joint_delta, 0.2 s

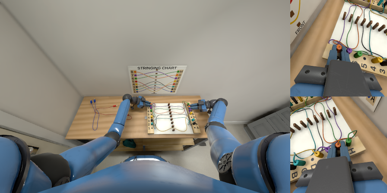R joints 41 37 43 49 -105 -114, 546 -404 854, 21 78 -59, 97 -25 0, 14. L joints -10 20 72 53 -76 -78, 576 -46 856, 12 -81 -58, -99 -14 0, 14. Torso joints 679. Base. Camera 105 -1 1596, 60 -1 -80, -1 -100 0

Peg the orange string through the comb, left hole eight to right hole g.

R499499503496502502515 L499501499495499503515 B500500500
